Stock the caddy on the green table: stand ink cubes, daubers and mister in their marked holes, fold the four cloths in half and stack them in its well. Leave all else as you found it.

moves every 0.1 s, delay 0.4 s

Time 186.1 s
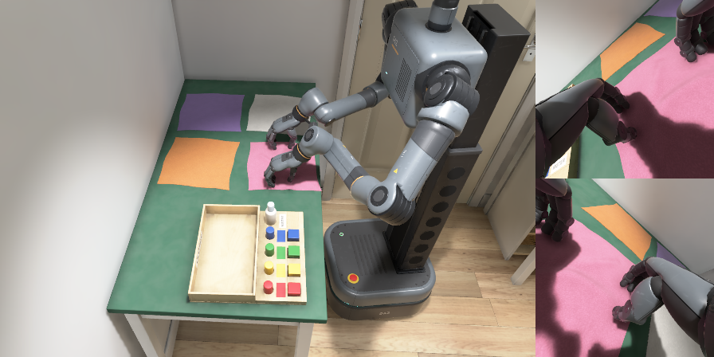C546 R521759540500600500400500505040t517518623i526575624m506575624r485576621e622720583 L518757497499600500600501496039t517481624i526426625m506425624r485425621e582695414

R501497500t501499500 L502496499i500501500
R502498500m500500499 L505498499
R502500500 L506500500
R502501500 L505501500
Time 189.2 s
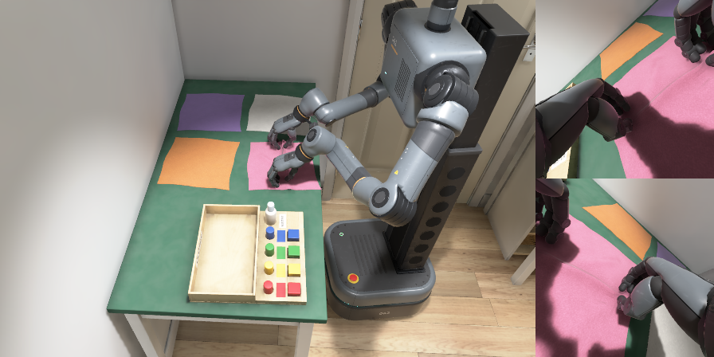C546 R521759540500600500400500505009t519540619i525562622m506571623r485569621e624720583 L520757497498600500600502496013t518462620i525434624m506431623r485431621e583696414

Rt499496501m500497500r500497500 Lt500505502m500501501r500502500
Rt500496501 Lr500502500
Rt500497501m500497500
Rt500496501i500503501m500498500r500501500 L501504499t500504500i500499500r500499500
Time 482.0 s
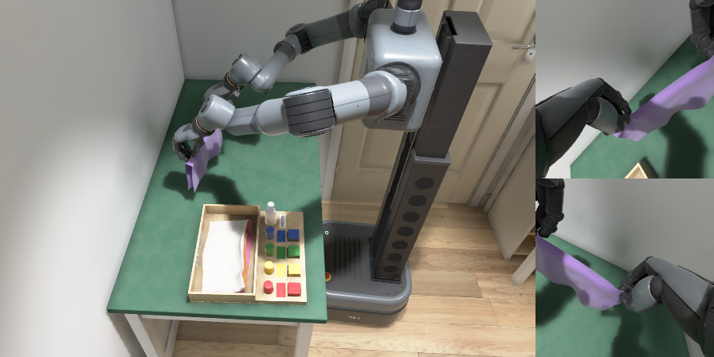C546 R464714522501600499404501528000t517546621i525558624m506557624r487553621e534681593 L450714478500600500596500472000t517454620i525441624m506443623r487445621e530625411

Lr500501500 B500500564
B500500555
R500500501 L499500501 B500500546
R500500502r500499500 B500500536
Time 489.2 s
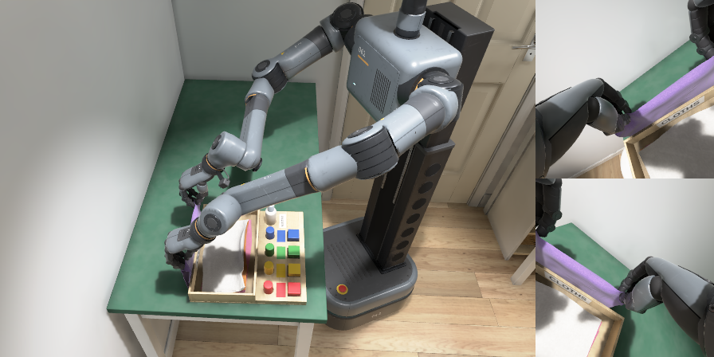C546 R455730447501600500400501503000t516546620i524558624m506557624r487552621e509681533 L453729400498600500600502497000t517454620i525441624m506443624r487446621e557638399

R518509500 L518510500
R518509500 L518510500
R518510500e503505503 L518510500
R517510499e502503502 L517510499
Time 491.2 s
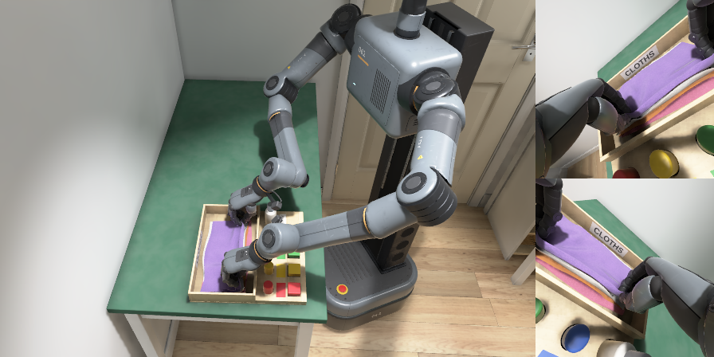C546 R487751446501600500400501503000t516546620i524558624m506557624r487552621e518695536 L486751399499600500600501497000t517454620i525441624m506443624r487446621e584653382

hold
Lt504478489i499517494
Rt503517492i499486494m500492497r500502500 Lt503485494i499513496m500505498
Rt501501499i500495498m500498499r500505500 Lt502488495i499511496m500504498
Rt500490503i500501500m500502500r499507500 Lt502493497i499508497m500503499r500499500
R501499500t500488503m500502500 L500499500t501503501i500504499m500501500r500496500
Rt501488503 Lt500510502i500501500m500499500r500495500
R500499500i500503500m500503500r500503500 Lt500512502i500499500m500497500r499494500
Rt500497500 L500499500t500512502i500496501m500496501r500495500
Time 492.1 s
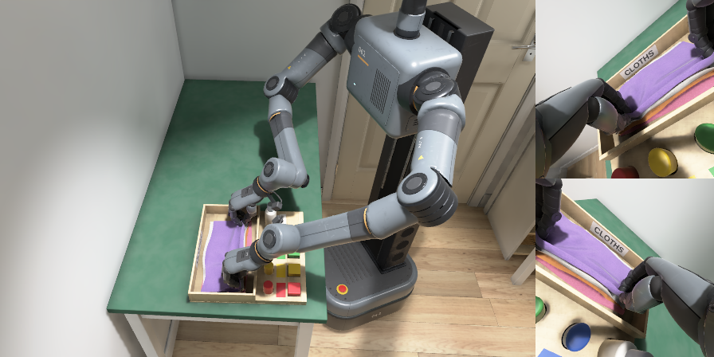C546 R487752446501600500400501503000t516546621i525558624m506557624r487554621e518695536 L486751399499600500600501497000t517455621i525441625m506443624r487446621e584653382

R500498501i500503500m500503500r500503500 L500498500t500505501i500497500
R500497501t500498499i500503500m500503500r500503500 L500497501t500503500i500496500m500497500r500496500
R500496500r500503500 L501496501i500498500r500498500
R500491500t500497500i500503500m500502500r500503500 L500491500t500503500i500497500m500497500r500497500
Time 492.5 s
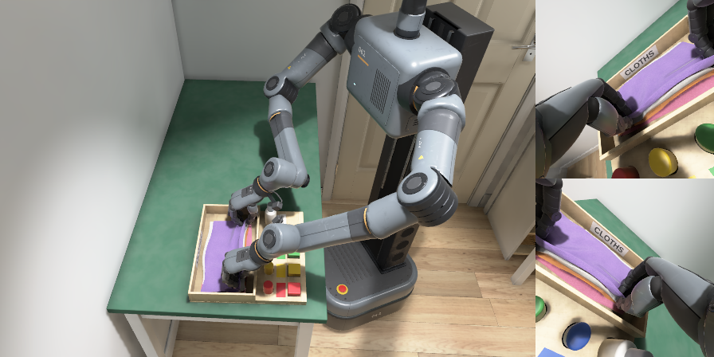C546 R488751446501600500400501503008t517534624i525559624m506559624r486559621e518695536 L486750399499600500600501497002t517461622i524442624m506442624r486442621e584653382

R500486500t500496500i500503500m500503500r500503500 L500486500i500498500
R499484499 L499484501t500503500i500497500m500497500r500497500
R499484498t500497500i500503500m500503500r500503500e495493499 L499484502
R498485497t500498500m500503500 L498485503t500503500i500496500m500496500r500497500
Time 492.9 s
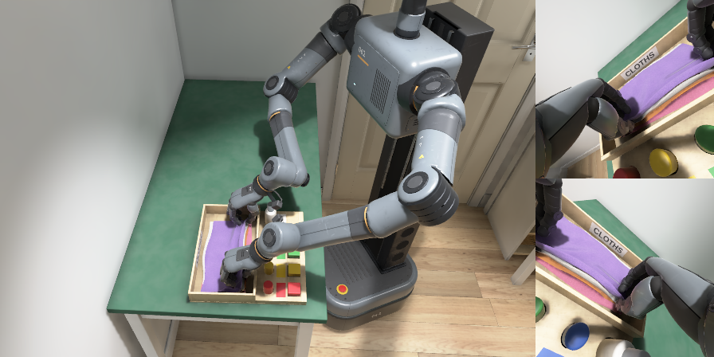C546 R488750446501600500400501503015t517531623i525563624m506563624r486563621e518695536 L486749399499600500600501497015t517469623i525437625m506438625r486437621e584652382

R497487496t500497500i500503500m500503500r500503500 L498488504i500498500m500498500
R498489496 L498490504t500503500i500497500m500497500r500497500
R498491496t500497500i500502500m500502500r500502500 L498491504e498490501
R499494498 L498493503t500502500i500498500m500498500r500498500
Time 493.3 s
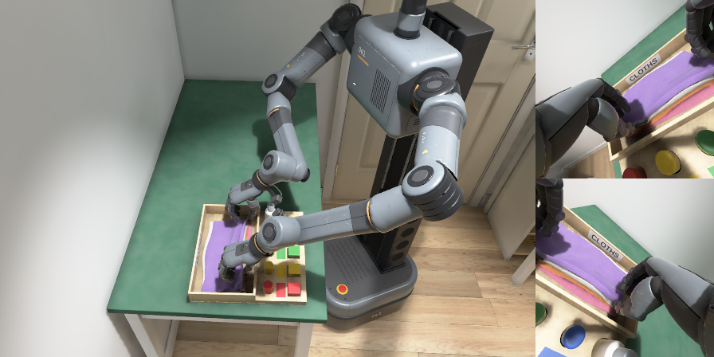C546 R487744446501600500400501503022t517527623i525566624m506566624r486566621e516693536 L486743399499600500600501497021t517472624i525435625m506435625r486434621e585647381

R499495499 L499495502
L500497501t500501500
hold
hold
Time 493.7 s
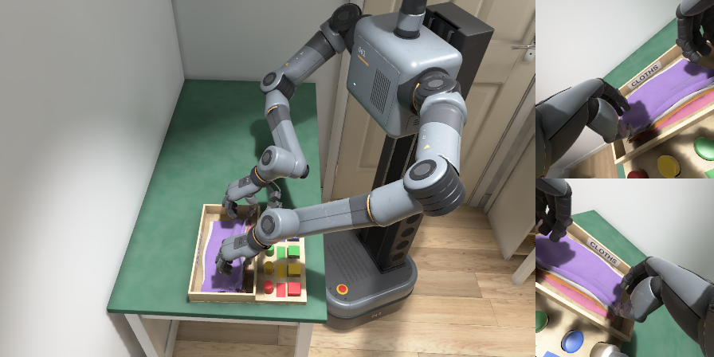C546 R486739444501600500400501503027t517525623i526569624m506569624r485569621e515692535 L485739401499600500600501497027t517475624i525432625m506432625r485431621e585644381

hold
R500497500t500499500i500502500m500501500r500501500 L500498500t500502500i500499500m500499500r500499500
R500494501t500497500i500504500m500504500r500504500 L500494500t500503500i500497500m500497500r500497500
R500490501 L500490499t500504500i500497500m500496500r500497500
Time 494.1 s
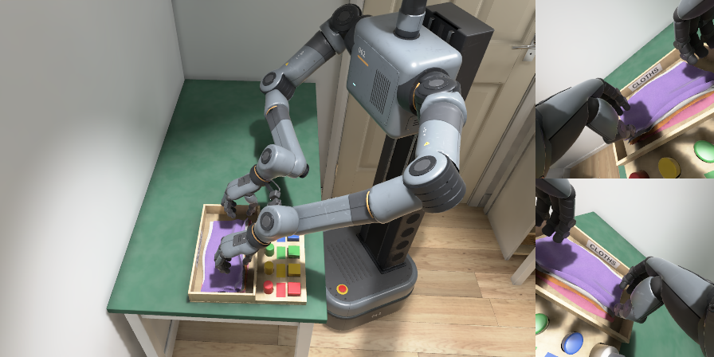C546 R486738444501600500400501503030t517523623i526569624m506570624r485570621e515691534 L485737402499600500600501497029t517476623i526430625m506430625r485430621e584642382

R501488501t500497500i500503500r500503500 L500488499t500502500m500498500
R501484502t500495500i500504500m500504500r500504500 L500484499t500505500i500495500m500495500r500495500
R501482502t500496500m500503500e495493502 L502482498t500502500i500498500m500498500r500498500
R503482502t500493500i501506500m500506500r499506500 L503481498t500507500i501493500m500493500r499493500
R504483502t500497500i500502500m500502500r500503500 L504482498t500502500i500498500m500498500r500498500
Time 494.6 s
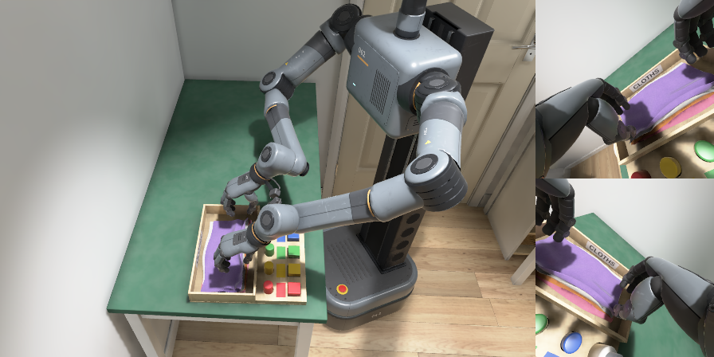C546 R486736444501600500400501503035t517521623i526573624m506573624r485573621e514691534 L485735401499600500600501497034t517479623i526428625m506428625r485428621e585641381

R505486503t500493500i501507500m500507500r499507500 L505485498t500507500i501494500m500494500r499494500
R506487502t500498500i500502500m500502500r500502500 L506488498t500502500i500499500m500499500r500499500
R506489502t500493500i501507500m500507500r499506500 L506489498t500507500i501494500m500494500r499493500
R507489502t500498500i500501500m500502500r500501500 L507490498t500502500i500498500m500498500r500498500
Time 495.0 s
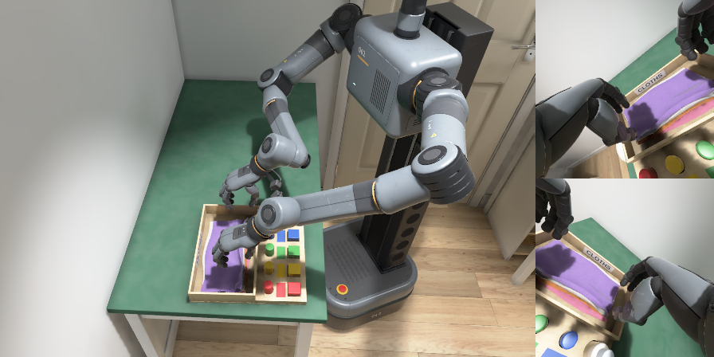C546 R487728444501600500400501503044t517516623i526577624m506577624r485577621e513689535 L486727401499600500600501497042t517483623i526424625m506423625r485424621e587635381

R507490502t500493500i501506500m500507500r499506500 L507490498t500506500i501493500m500493500r499493500
R507490502t500499500i500501500m500501500r500502500 L507490498t500502500i500498500m500498500r500499500
R506492502t500494500i501507500m500506500r499507500 L506491498t500507500i501494500m500494500r499494500
R505493501t500499500i500502500m500501500r500502500 L504493499t500502500i500498500m500498500r500498500
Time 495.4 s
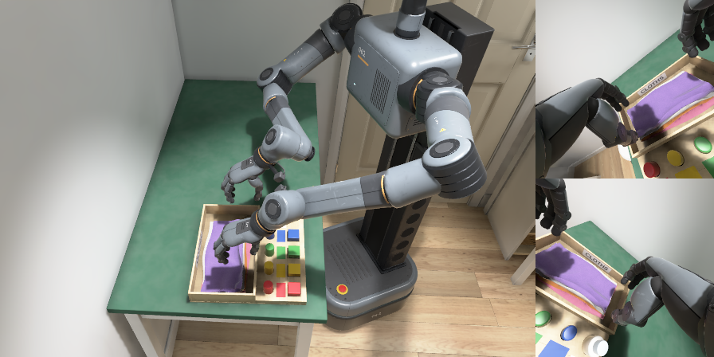C546 R489722445501600500400501503055t516511623i527582624m506582624r484583621e512688535 L488722400499600500600501497052t517488624i527419625m506419625r484419621e591631381

R504495501t500493500i501506500m500506500r499506500 L503495499t500507500i501493500m500493500r499493500
R503496500t500494500i501505500m500506500r500505500 L503496499t500507500i501493500m500493500r499493500
R501498500
hold
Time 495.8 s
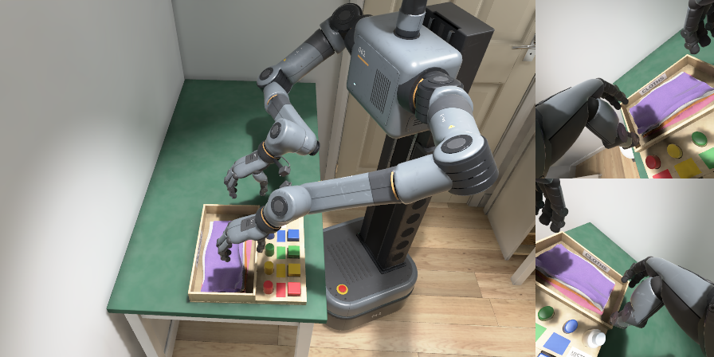C546 R492718446501600500400501503064t516506623i527587624m506587624r484588621e512688535 L491717399499600500600501497063t516493624i527414625m506414625r484414621e595629381

hold
hold
B497500500
B486500500
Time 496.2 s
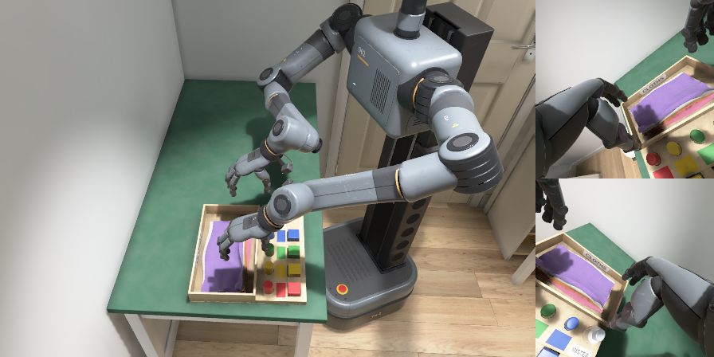C546 R493717446501600500400501503078t516500623i528594625m506594624r483594621e512688535 L492716398499600500600501497079t516501624i528406625m506406625r483406621e596628381

B472500500
B459500501
R506496503499500501500 L506495503500500501500 B449500501
L504497502 B442500501
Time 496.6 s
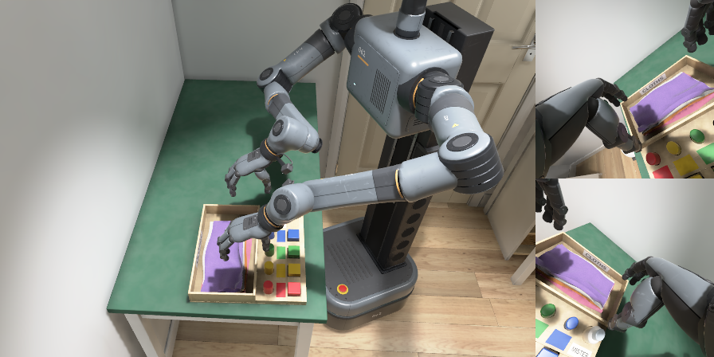C546 R494717447501600500400501503079t516499623i528594625m506595624r483594621e513688535 L493716398499600500600501497080t516502624i528405625m506405625r483405621e597628381

R502499501 B440500500
B442500500
B447500500
B457500500
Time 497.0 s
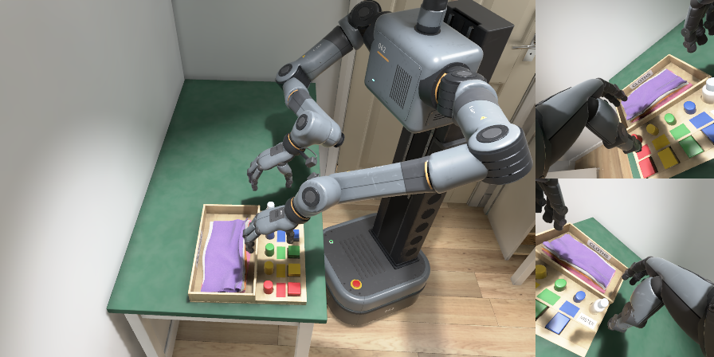C546 R509717452501600500400501503079t516499623i528594625m506595624r483594621e528688541 L508716404499600500600501497080t516502624i528405625m506405625r483405621e612628387

B469500500
B483500500
hold
hold
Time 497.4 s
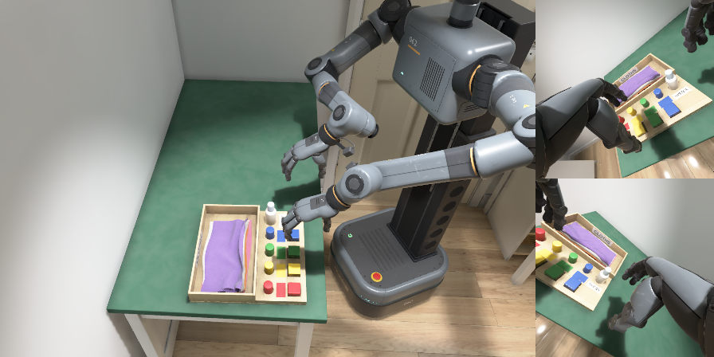C546 R535716462501600500400501503079t516499623i528594625m506595624r483594621e551688549 L534716414499600500600501497080t516502624i528405625m506405625r483405621e636628395

hold
hold
hold
hold
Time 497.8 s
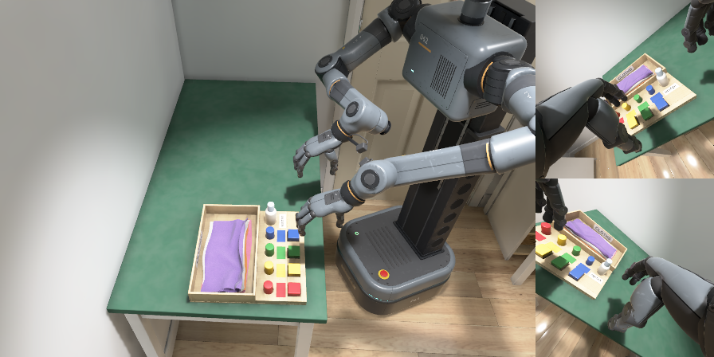C546 R542716464500600500400500503079t516499623i528594625m506595624r483594621e560688553 L541715416498600500600502497080t516502624i528405625m506405625r483405621e644628399

hold
hold
hold
hold
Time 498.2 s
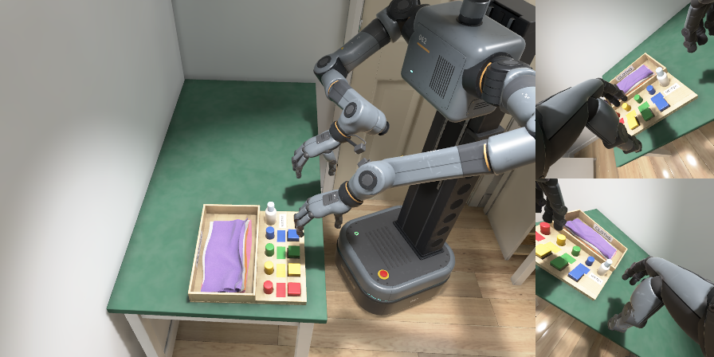C546 R541717464501600500400501503079t516499623i528594625m506595624r483594621e559688552 L540716416499600500600501497080t516502624i528405625m506405625r483405621e644628398

hold
hold
hold
hold
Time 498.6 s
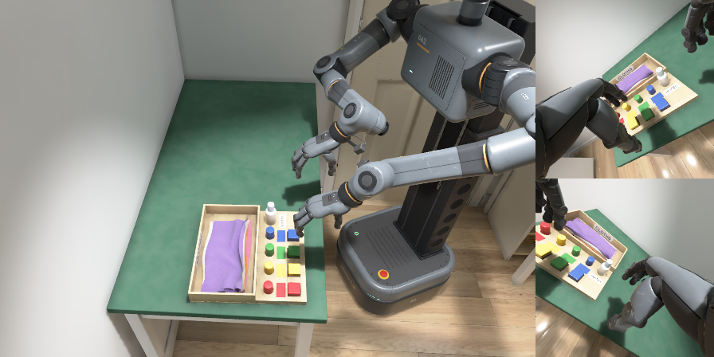C546 R540717464501600500400501503079t516499623i528594625m506595624r483594621e559688552 L539716416499600500600501497080t516502624i528405625m506405625r483405621e644628398

hold
hold
hold
hold
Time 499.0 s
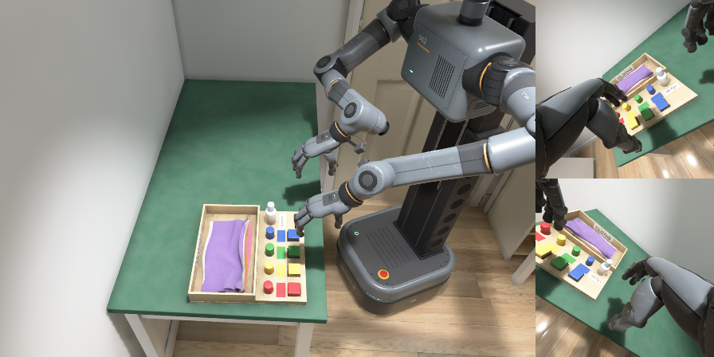C546 R541717464501600500400501503079t516499623i528594625m506595624r483594621e559688552 L540716416499600500600501497080t516502624i528405625m506405625r483405621e644628398

hold
hold
hold
hold
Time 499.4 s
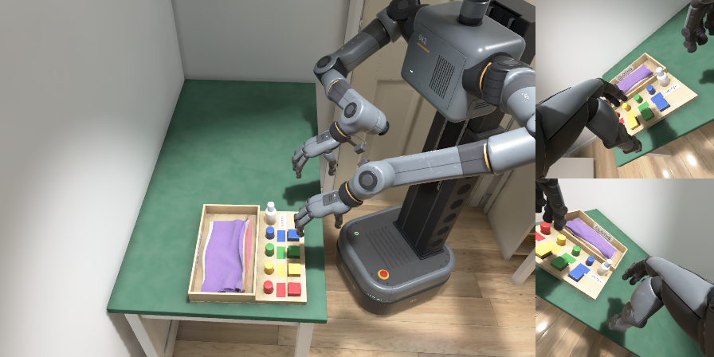C546 R541717464501600500400501503079t516499623i528594625m506595624r483594621e559688552 L540716416499600500600501497080t516502624i528405625m506405625r483405621e644628398

hold
hold
hold
hold
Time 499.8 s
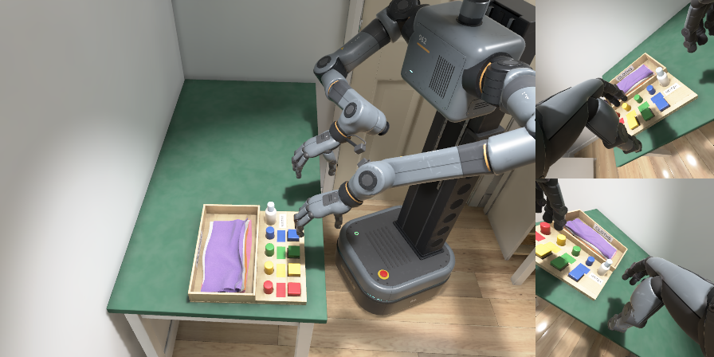C546 R541717464501600500400501503079t516499623i528594625m506595624r483594621e559688552 L540716416499600500600501497080t516502624i528405625m506405625r483405621e644628398

done
